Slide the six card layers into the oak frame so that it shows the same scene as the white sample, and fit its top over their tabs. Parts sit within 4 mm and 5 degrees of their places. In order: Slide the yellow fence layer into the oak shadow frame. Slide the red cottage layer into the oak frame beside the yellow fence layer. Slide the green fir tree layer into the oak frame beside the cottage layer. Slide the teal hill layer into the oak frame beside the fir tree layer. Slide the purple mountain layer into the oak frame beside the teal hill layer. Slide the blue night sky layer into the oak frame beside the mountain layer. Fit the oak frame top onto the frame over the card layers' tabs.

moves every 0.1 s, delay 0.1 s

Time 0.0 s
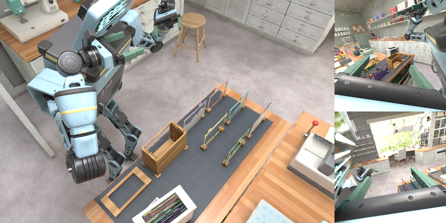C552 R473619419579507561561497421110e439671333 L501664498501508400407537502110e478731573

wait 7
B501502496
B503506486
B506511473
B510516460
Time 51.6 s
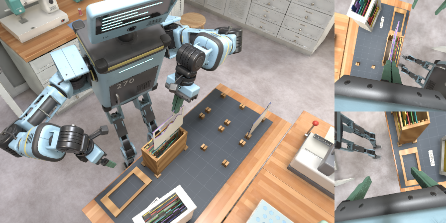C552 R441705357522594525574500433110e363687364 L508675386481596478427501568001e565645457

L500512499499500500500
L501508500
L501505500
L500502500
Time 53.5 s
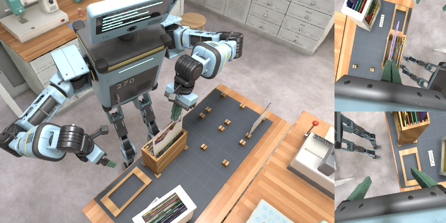C552 R441705357522594525574500433110e363687364 L508684386481595477427501568001e566650456

L499515499
L500527499
L501536500
L500541500
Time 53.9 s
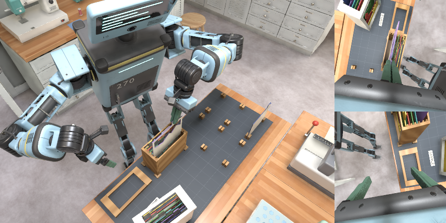C552 R441705357522594525574500433110e363687364 L507690385481595477427501568001e567653456

L500541500e505518500
L500536500e504513501
L501530500e502514499
L500521500e501511499
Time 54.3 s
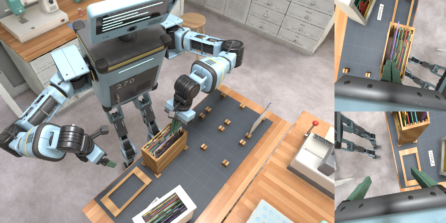C552 R441705357522594525574500433110e363688364 L508707386480595477427501568001e569661456

L500513499
L500506499
L500503500500499500514
hold
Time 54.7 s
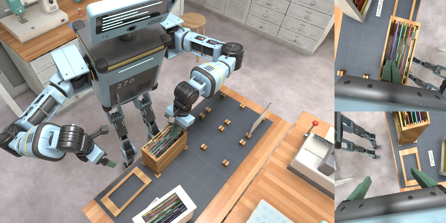C552 R441705357522594525574500433110e363687364 L507714386480595477427501568001e570665456

L501501500500500500500
hold
L500499500
hold
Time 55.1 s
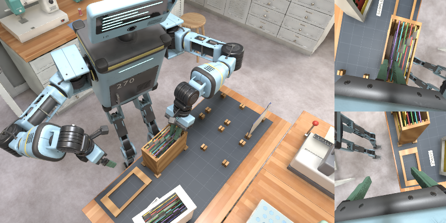C552 R441705357522594525574500433110e363687364 L508714386481595477426501568015e570665456

hold
hold
L501494501
L504487504
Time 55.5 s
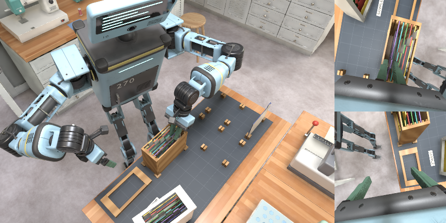C552 R441705357522594525574500433110e363687364 L508714386480595477426501568015e570665456

L516482510
L529481515
L540486518
L548494520500500500503
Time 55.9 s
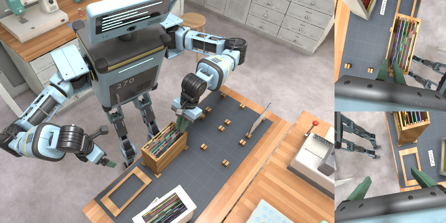C552 R441705357522594525574500433110e363687364 L516706390481595477426501568015e574662462

L551500521
L552501520499500501500e519505541
L552501520
L551501520
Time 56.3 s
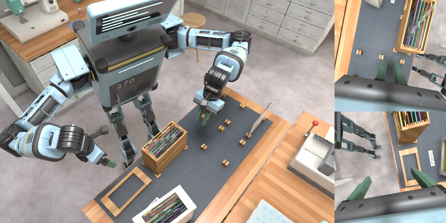C552 R441705357522594525574501433110e363688364 L539706399479595476426501568018e583664479

L551500520
L551501520500500500503
L551501520
L551500521e503501528
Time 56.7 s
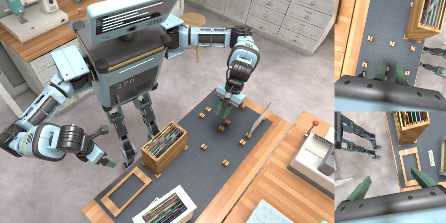C552 R441705357522594525574500433110e363688364 L561706408479595476426501568021e587668494

L551501521499500500500
L551501520
L552503520
L552499519500500500503
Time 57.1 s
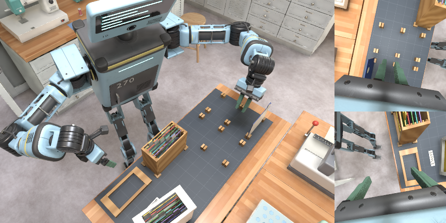C552 R441705357522594525574501433110e363687364 L583707417478594475427501568021e589669505

L551500520
L550501521500500500500
L548501520499500500500
L545501517
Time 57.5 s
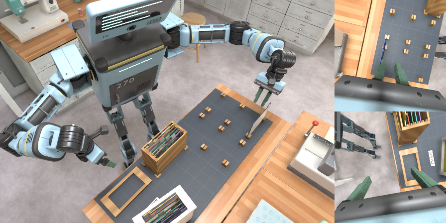C552 R441705357522594525574500433110e363687364 L606707426477594475427500568024e589670509

L536501514500500500500
L526501510
L514504505
L505507501
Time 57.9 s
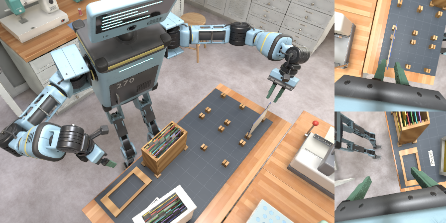C552 R441705357522594525574500433110e363687364 L620707431477594475427500568024e589670507

L501507500
L500504500
hold
hold
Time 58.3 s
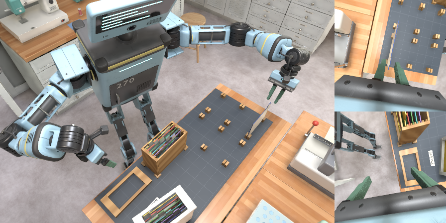C552 R441705357522594525574500433110e363687364 L620709431477594475427500568024e589671507

hold
L499505500
L498510500e500500505
L499514500
L500513500
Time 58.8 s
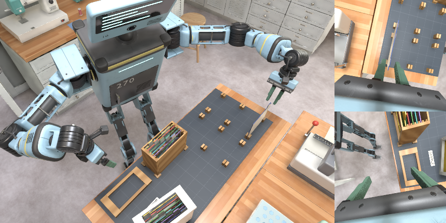C552 R441705357522594525574500433110e363687364 L620712431477594475427500568024e589671508

L500511500
L500509500
hold
hold
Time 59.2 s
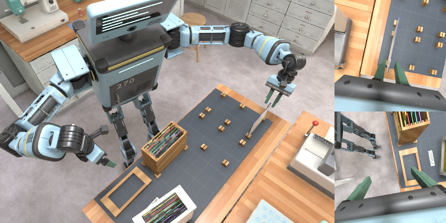C552 R441705357522594525574500433110e363688364 L620717431477594475427500568024e589673509

L500500500500500500476
hold
hold
hold
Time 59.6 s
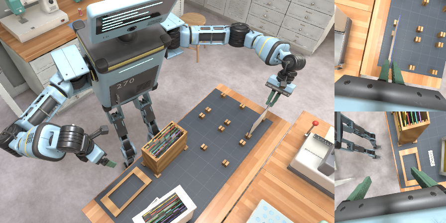C552 R441705357522594525574500433110e363688364 L620717431477594475427500568002e589673509

hold
hold
L500493500
L500485500
L500474500
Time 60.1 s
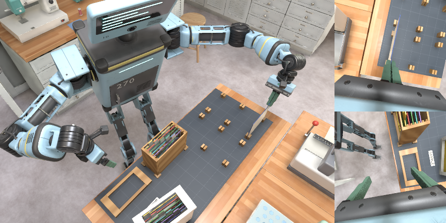C552 R441705357522594525574500433110e363688364 L620716431477594475427500568001e589673509

L499465500
L497454499
L494448498
L487447495
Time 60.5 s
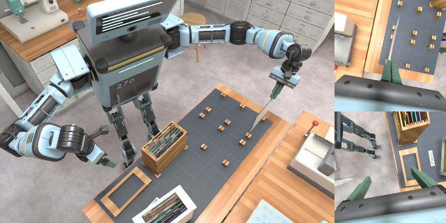C552 R441705357522594525574500433110e363688364 L619701431477594475427500568001e589668506

L479451492
L469458488
L461465484e497484493
L456475481e497486494
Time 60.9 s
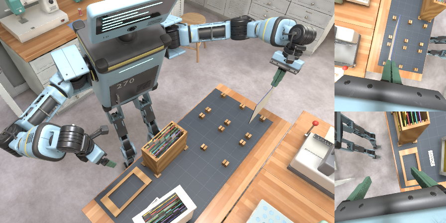C552 R441705357522594525574500433110e363688364 L611680428477594475427500568001e587660502

L452483480
L450490479
L449495479
L449498479
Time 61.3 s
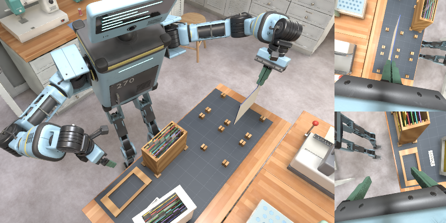C552 R441705357522594525574500433110e363687364 L590671419478594475426501568001e586655500

L448500479
L448500478e495492482
L449501478
L449500479
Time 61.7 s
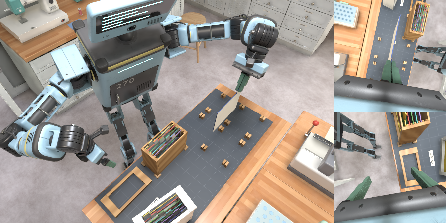C552 R441705357522594525574500433110e363687364 L568671410478594475426501568001e585654493

L448502479
L449500479
L449500479e486489470
L449500479e484487471
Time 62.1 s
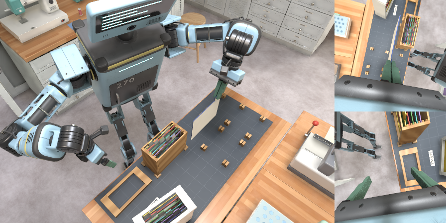C552 R441705357522594525574501433110e363687364 L545672401478594475426501568001e581650482

L449501479
L451503480
L456505482
L469512487
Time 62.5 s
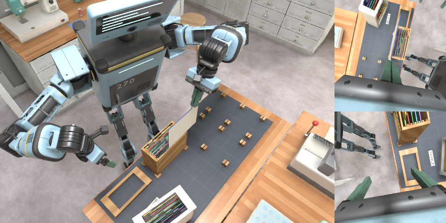C552 R441705357522594525574500433110e363688364 L523672392478594475426501568001e573646469

L482517492
L493516497
L499511499
L501507500
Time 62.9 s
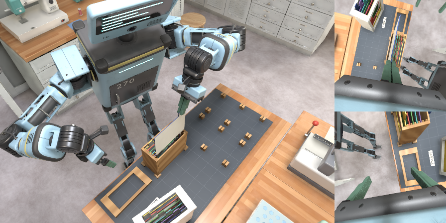C552 R441705357522594525574500433110e363688364 L514678388478594474426501568001e570647462

L500504500
L500502500
L500501500
hold
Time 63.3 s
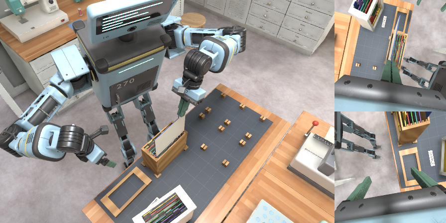C552 R441705357522594525574500433110e363688364 L514681388478594474427501568001e570648463

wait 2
L500501500
L500503500
L499505500
L499505500
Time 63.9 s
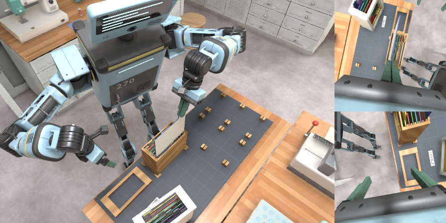C552 R441705357522594525574500433110e363688364 L514681388478594474427501568001e570649463

L500505500
L500505500
L500504500
L500502500
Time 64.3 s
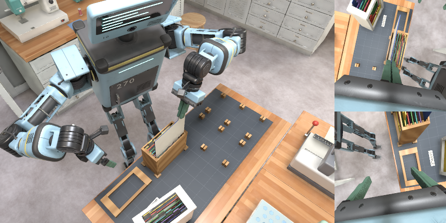C552 R441705357522594525574500433110e363688364 L514684388478594474427501568001e571650463

hold
hold
L500506500
L499514499
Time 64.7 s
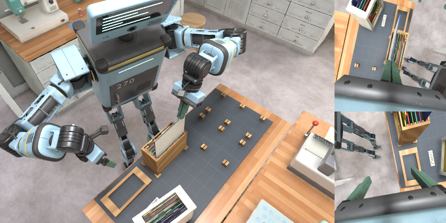C552 R441705357522594525574500433110e363688364 L514684388478594474427501568001e571650463

L500526499
L501536500e505514501
L501541500e505515501
L500541500
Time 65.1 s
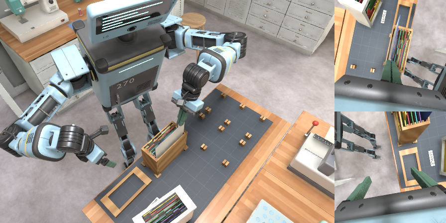C552 R441705357522594525574500433110e363687364 L514697388478594474427501568001e572655463

L500538500
L500529499
L500520499
L501513500
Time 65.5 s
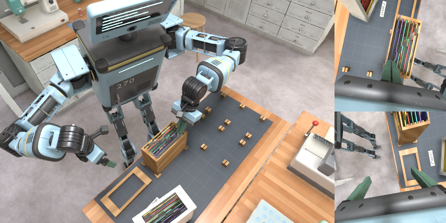C552 R441705357522594525574500433110e363687364 L513712388478594474427501568001e574662462

L501506500
L501503499500499500514
hold
L500501500500500500500
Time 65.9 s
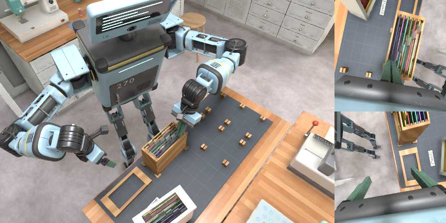C552 R441705357522594525574500433110e363687364 L514714388478594474426501567009e574664462

hold
hold
L500500500
hold
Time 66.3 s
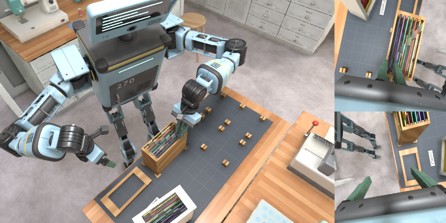C552 R441705357522594525574500433110e363687364 L514714388478594474426501568015e574664462

hold
hold
R502503496 L501494501
R505506491 L505486504500500500506
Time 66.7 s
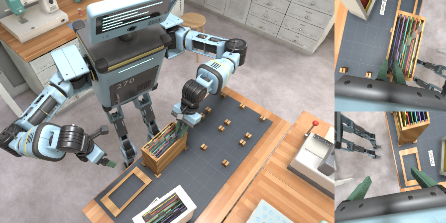C552 R441705357522594525574500433110e363687364 L514714388478594474426501568015e574664462

R511512484 L515478507
R516518478e513501494 L526474510500500500509
R520525473e516502493 L539478511
R522529472 L549486510500500500510
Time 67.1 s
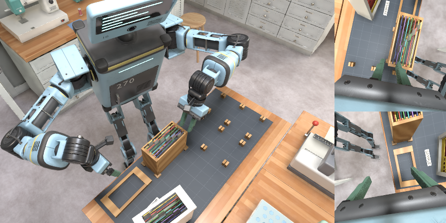C552 R446711349522594525574501433110e367689362 L522705391478594474426501568031e577661468

R523535476500500499500 L552491509
R522539482 L550492508500500500507e510500525
R518540491 L543494507
R515537498 L534495506
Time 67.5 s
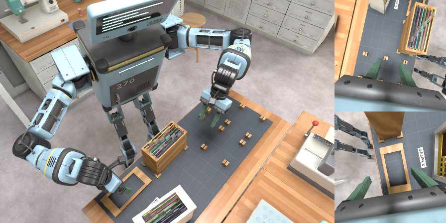C552 R455727339522594525574501433110e376694360 L544700395477594474426501568048e583662479

R511530502 L522498505
R508523504 L514498502
R503516503 L506499501
R501511501 L502500500500500500503
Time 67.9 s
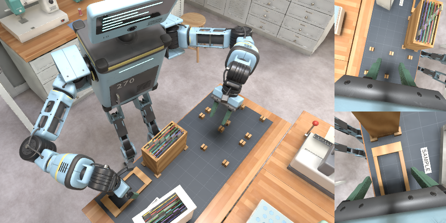C552 R459739340522594525574500433110e380699361 L553699396478594474426501568048e584662484

R500507500
R500505500
hold
R500501500
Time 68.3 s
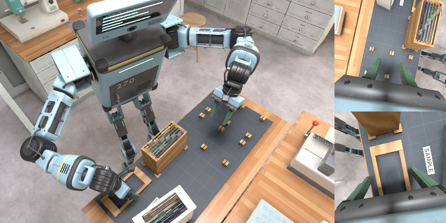C552 R459742340522594524574500433110e379701361 L553699396477594474426501568051e584662484

hold
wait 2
R498502497500501500500
R497505495499502500500
R498507496
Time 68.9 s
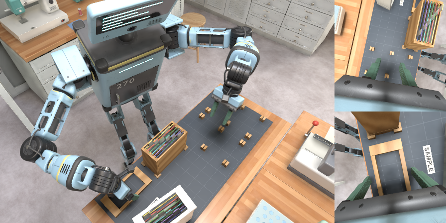C552 R459743339522594524574500432110e379701361 L553699396477594474426501568051e584662484

R499508499
R500509500
R500509500
R500507500
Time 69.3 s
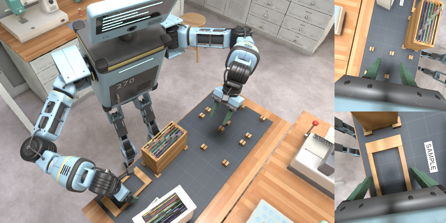C552 R458747339522595523573500432110e379702362 L553699396477594474426501568051e584662484

R500504500
hold
hold
R500500500500500500460
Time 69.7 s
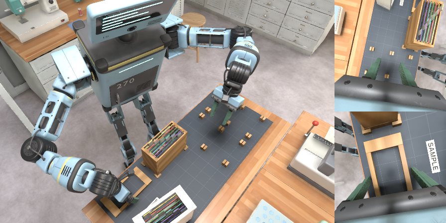C552 R458748339522595523573499432110e379703362 L553699396477594474426501568051e584662484

R500500500500500500460
R500500500500500500460
R500500500500500500490
R500500500500500500490
R500500500500500500490
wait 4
R500494500
